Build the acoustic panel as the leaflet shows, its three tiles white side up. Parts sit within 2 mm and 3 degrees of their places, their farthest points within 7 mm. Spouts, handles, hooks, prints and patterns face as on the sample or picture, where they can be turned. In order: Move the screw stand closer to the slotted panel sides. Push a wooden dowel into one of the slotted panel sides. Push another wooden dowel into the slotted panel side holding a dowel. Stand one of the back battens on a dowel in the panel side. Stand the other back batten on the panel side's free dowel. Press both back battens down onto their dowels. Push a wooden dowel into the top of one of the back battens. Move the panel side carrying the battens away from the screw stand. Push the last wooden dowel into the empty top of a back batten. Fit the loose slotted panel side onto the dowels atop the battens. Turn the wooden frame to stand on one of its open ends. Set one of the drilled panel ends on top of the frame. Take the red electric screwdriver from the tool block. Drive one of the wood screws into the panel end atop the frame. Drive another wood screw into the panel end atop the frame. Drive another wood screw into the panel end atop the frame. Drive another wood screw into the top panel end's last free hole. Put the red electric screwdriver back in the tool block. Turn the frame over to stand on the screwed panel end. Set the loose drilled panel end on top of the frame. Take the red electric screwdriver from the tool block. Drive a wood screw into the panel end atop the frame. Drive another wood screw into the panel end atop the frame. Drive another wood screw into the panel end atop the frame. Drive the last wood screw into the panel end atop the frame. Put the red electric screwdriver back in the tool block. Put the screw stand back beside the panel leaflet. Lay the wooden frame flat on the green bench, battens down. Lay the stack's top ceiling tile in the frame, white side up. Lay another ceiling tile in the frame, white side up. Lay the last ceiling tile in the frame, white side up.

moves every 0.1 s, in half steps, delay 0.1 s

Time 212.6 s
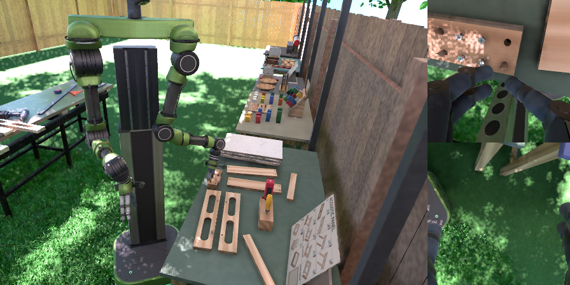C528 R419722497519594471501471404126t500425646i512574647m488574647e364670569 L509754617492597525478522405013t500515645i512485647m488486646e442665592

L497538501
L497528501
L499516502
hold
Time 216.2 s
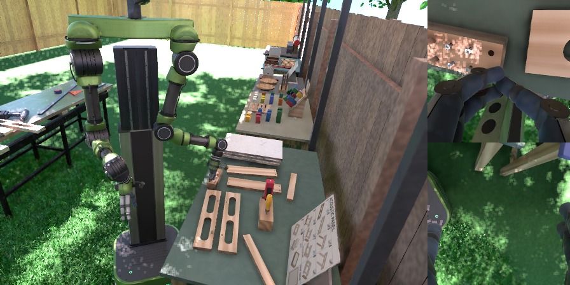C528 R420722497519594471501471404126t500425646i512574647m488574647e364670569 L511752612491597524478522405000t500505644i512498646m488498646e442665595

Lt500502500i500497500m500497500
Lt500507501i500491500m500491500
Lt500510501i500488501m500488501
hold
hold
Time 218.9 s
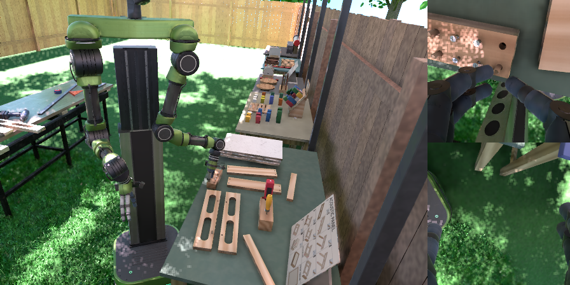C528 R420722497519594471501471404126t500425646i512574647m488574647e364670569 L508755617492597525478522405013t500516645i512486647m488486647e442665592

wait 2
L497510507500504500500
L494522510501506498500
L493532512501508498500
L494534510
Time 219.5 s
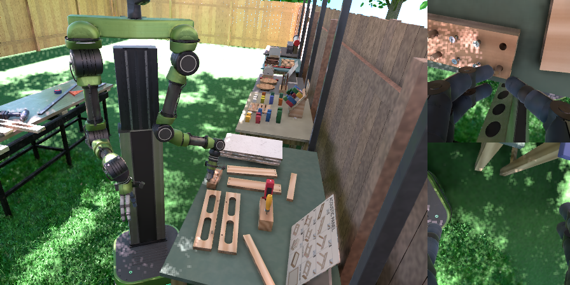C528 R420722497519594471501471404126t500425646i512574647m488574647e364670569 L508756618493597525476523406013t500516645i512486647m488486647e442665591

L495526507
hold
hold
hold
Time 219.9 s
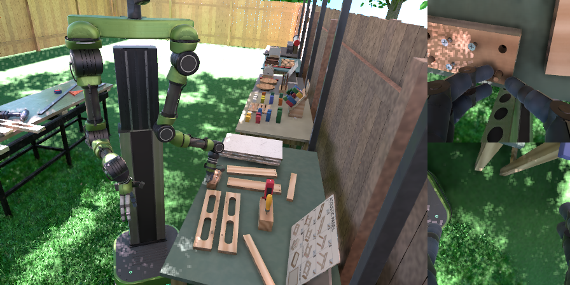C528 R419722497519594471501471404126t500425646i512574647m488574647e364670569 L507760619494597525475523406012t500515645i512486647m488486647e443666591

Lt500501501
hold
Lt500502502
hold
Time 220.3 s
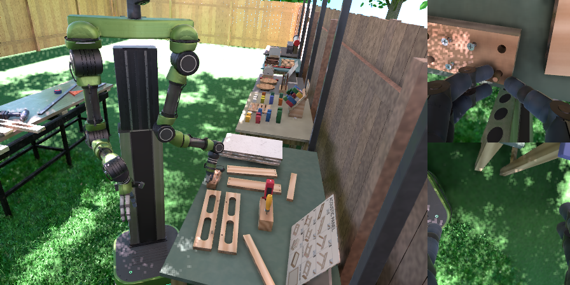C528 R419722497519594471501471404126t500425646i512574647m488574647e364670569 L507760619494597525475523406012t500515645i512486647m488486647e443666591

L498502504
L498498504
L498494504
L498494506t500503501
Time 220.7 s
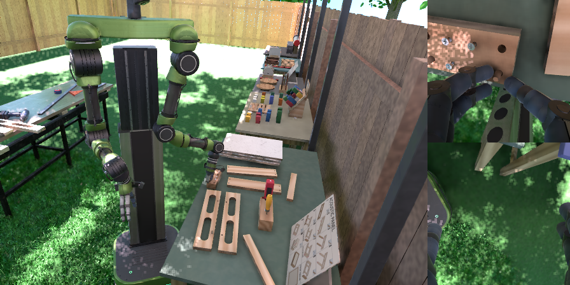C528 R419722497519594471501471404126t500425646i512574647m488574647e364670569 L507760619494597525475523406013t500515646i512486647m488486647e443666591

L498498506
L498504506t500501500
L498510504t500499500
Lt500498499
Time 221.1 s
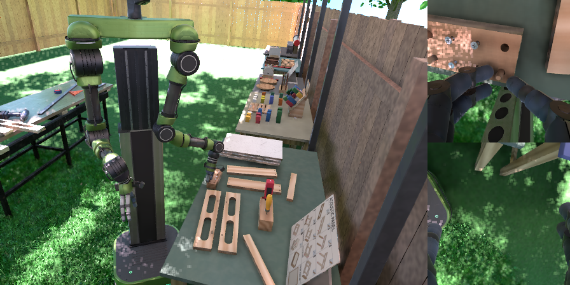C528 R420722497519594471501471404126t500425646i512574647m488574647e364670569 L507759619494597525475523406014t500517646i512486647m488486647e443665591

hold
hold
hold
hold
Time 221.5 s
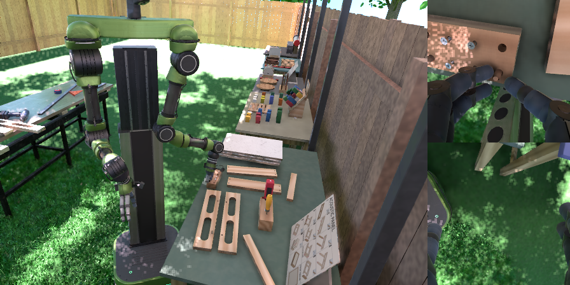C528 R419722497519594471501471404126t500425646i512574647m488574647e364670569 L507760619494597525475523406012t500515645i512486647m488486647e444666591

Lt500501501
Li500502500m500501500
Lt500497501i500506500m500506500
hold
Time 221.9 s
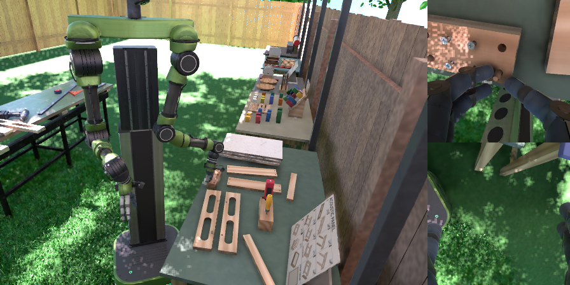C528 R419722497519594471501471404126t500425646i512574647m488574647e364670569 L507760619493597525475523406011t500515645i512486647m488486647e444666591

Lt500496501i500506500m500506500
Lt500496500i500501499m500506499
Lt500495500i500501499m500505500
Lt500495500
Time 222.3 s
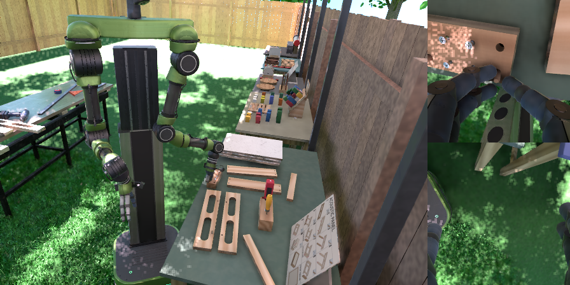C528 R419722497519594471501471404126t500425646i512574647m488574647e364670569 L507760619493597525475523406003t500511646i512488648m488493647e444666591

Lt500499499i500506498m500501499
Lt500496498i500510497m500503498
Lt500491495i500514494m500506496
Lt500489494i500515494m500507496
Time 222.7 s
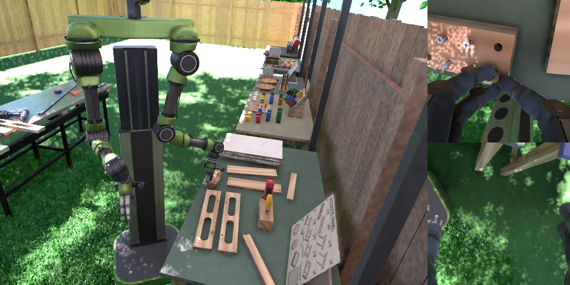C528 R419722497519594471501471404126t500425646i512574647m488574647e364670569 L507760619493597525475523406001t500510645i512488648m488497645e444666591

hold
Lt500488495i500513495
Lm500502499
L501494503
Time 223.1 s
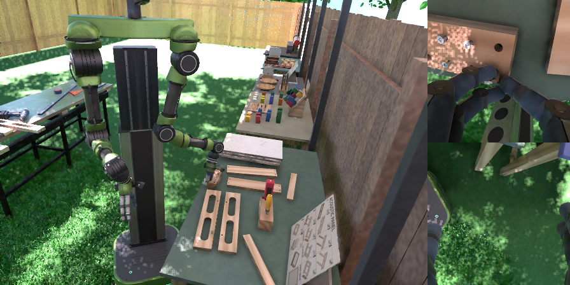C528 R419722497519594471501471404126t500425646i512574647m488574647e364670569 L507760619494597525475523406000t500510645i512489647m488501643e444666591

L501478503
L502462501
L502450494t500493497i500506498m500503499
L514456471499500502500t500493496i500505498m500505498
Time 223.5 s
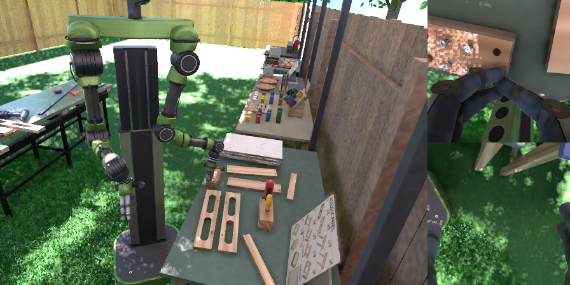C528 R420722497519594471501471404126t500425646i512574647m488574647e364670569 L507757619494597525475523406000t500505643i512497644m488499644e442665591

L521470459498500504500
L519486465
Lt500493497
hold
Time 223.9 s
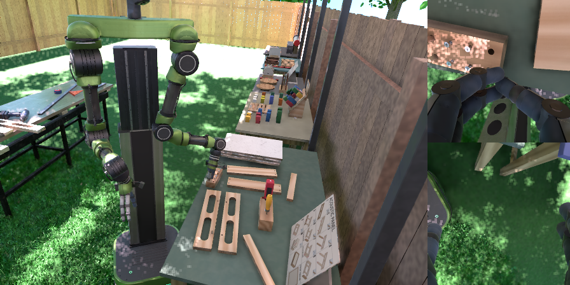C528 R419722497519594471501471404126t500425646i512574647m488574647e364670569 L510752614492596525474522406000t500505643i512497644m488499644e441665594

Lt500497499i500501500m500502500
Lt500502501i500497501m500498501
Lm500498501
Li500499501m500499501
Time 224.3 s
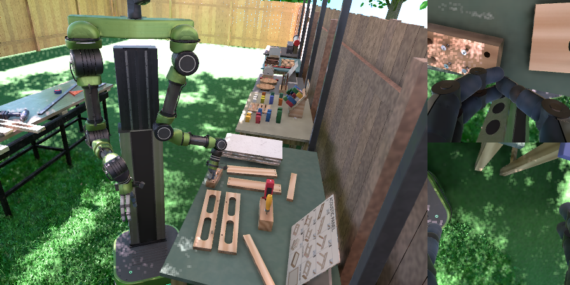C528 R420722497519594471501471404126t500425646i512574647m488574647e364670569 L510752614492597525474522406000t500507644i512495645m488497645e441665594

hold
Lt500501500i500498500m500498501
Lt500505501i500494501m500493501
Lt500508501i500491501m500489501
Li500492501m500490501
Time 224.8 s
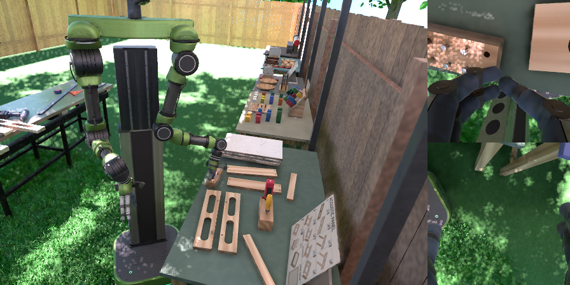C528 R420722497519594471501471404126t500425646i512574647m488574647e364670569 L510752614492597525474522406006t500513645i512489646m488490646e441665594

hold
hold
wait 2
L498490506500506500500
L494480510500512500500
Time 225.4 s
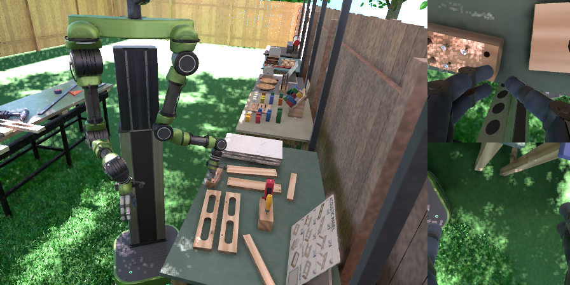C528 R420722497519594471501471404126t500425646i512574647m488574647e364670569 L510752614492597525474522406013t500515645i512486647m488485647e441665594

L486464523501520498500
L481458531501526498500
L482484534501526498500
L485520526501520498500
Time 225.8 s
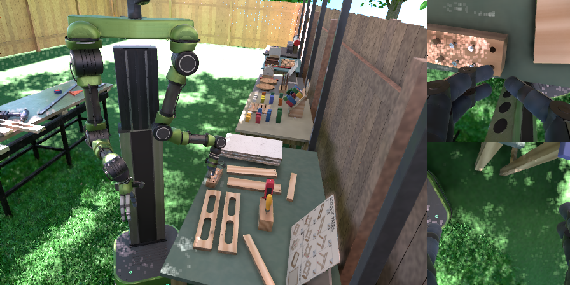C528 R420722497519594471501471404126t500425646i512574647m488574647e364670569 L508747617496597526464523410013t500515645i512486647m488485647e439664592

L489544517
L494548508500506500500
L498532504
L499518502
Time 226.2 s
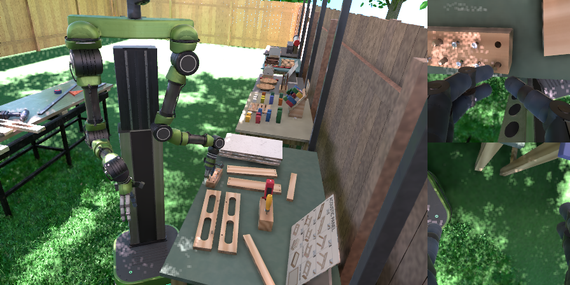C528 R419722497519594471501471404126t500425646i512574647m488574647e364670569 L507753619498597526459523412013t500515645i512486647m488485647e441665591

hold
hold
hold
hold
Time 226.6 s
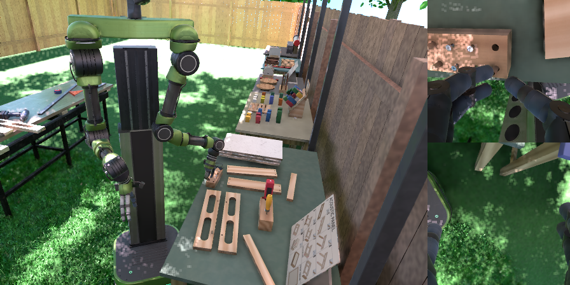C528 R420722497519594471501471404126t500425646i512574647m488574647e364670569 L507754619497597526459523412013t500515645i512486647m488485647e441665591

hold
L501500503
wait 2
L499486493
L495474487498502499500
L493458491498504499500
L490456502498506499500
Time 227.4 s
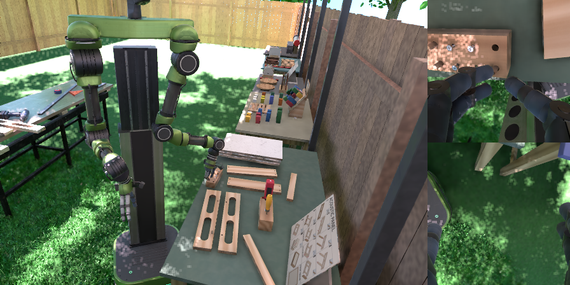C528 R420722497519594471501471404126t500425646i512574647m488574647e364670569 L507752618498597526458522412013t500515645i512486647m488485647e440664591

L493480521500508500500
L496512535502508501500
L500534532
L502540522
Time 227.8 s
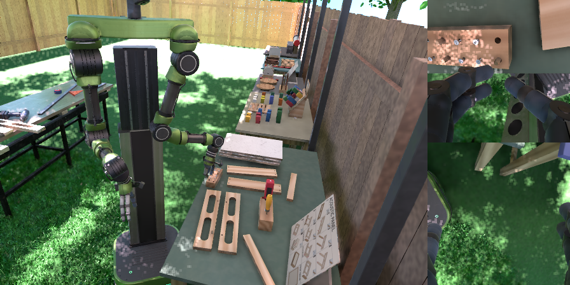C528 R419722497519594471501471404126t500425646i512574647m488574647e364670569 L506750621499597526455522414013t500515645i512486647m488485647e441664590

L500530511
hold
hold
hold
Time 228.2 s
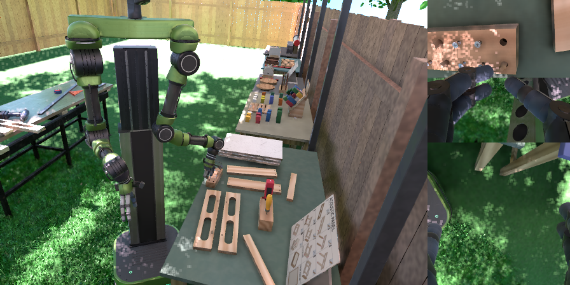C528 R420722497519594471501471404126t500425646i512574647m488574647e364670569 L506754623499597526454523414013t500515645i512486647m488485647e442665590

hold
L500512500
L500524500
L500534500
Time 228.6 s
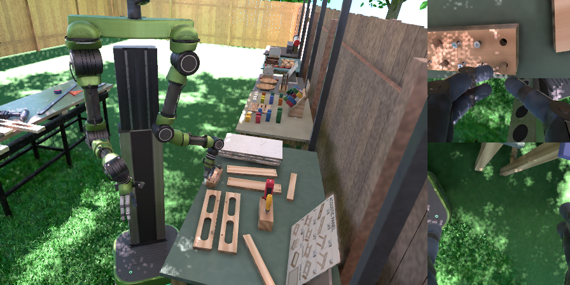C528 R419722497519594471501471404126t500425646i512574647m488574647e364670569 L506755623499596526454523414013t500515645i512486647m488485647e443665590

L497536501
L497526501
L497516501
L499510502501500498500t500502501
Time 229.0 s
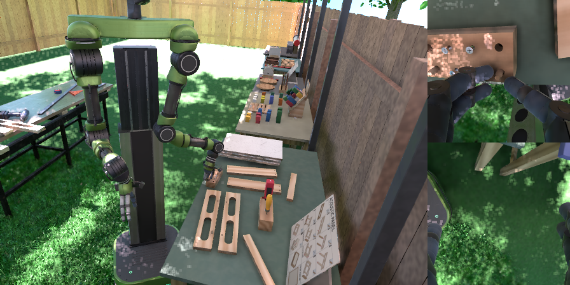C528 R419722497519594471501471404126t500425646i512574647m488574647e364670569 L506759622499597526454522414011t500514644i512486647m488485647e444665591

Lt500503502
Lt500504503
Lt500505503
Lt500506503
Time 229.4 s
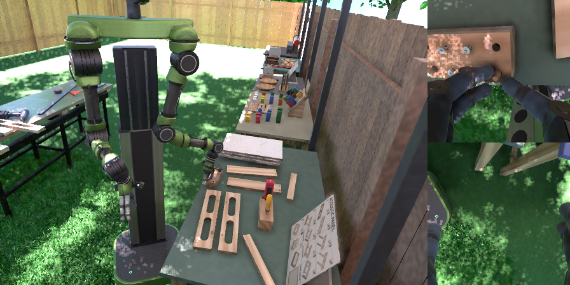C528 R419722497519594471501471404126t500425646i512574647m488574647e364670569 L506760622499597526454523414010t500512644i512486647m488485647e444665591

Lt500507503
hold
L500504504t500508504
L500498504t500509504
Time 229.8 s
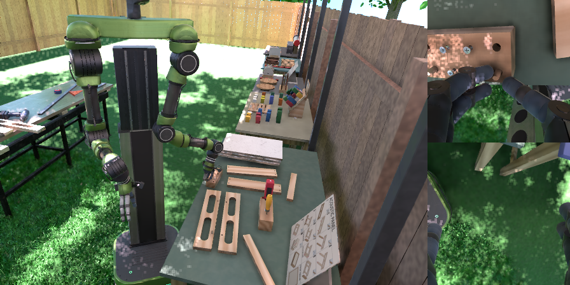C528 R419722497519594471501471404126t500425646i512574647m488574647e364670569 L506759622499597526454523414011t500513644i512486647m488485647e444665591

L501498507
Lt500508503
L500506506t500508502
L498512504500500500500
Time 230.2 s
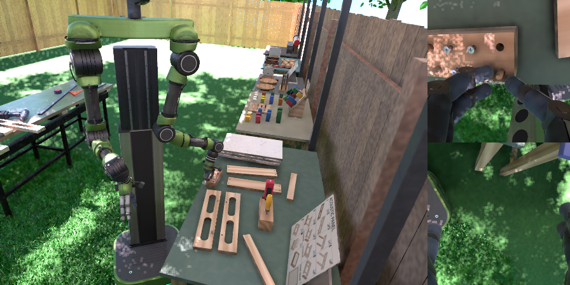C528 R420722497519594471501471404126t500425646i512574647m488574647e364670569 L506759623499597526454523414014t500517646i512486647m488485647e444665590

L498514504
Lt500506502
Lt500506502
hold
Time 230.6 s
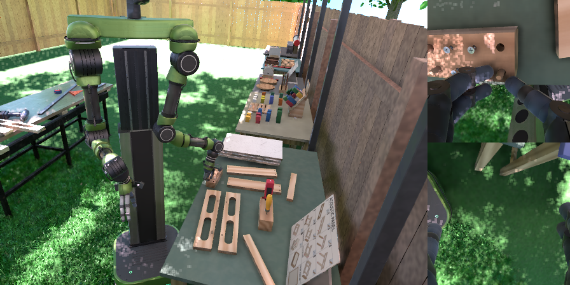C528 R419722497519594471501471404126t500425646i512574647m488574647e364670569 L506759623500597526454522414013t500516645i512486647m488485647e444666590

hold
L498512504t500497501i500505500m500505500
Lt500496501
Lt500496500i500505500m500505500
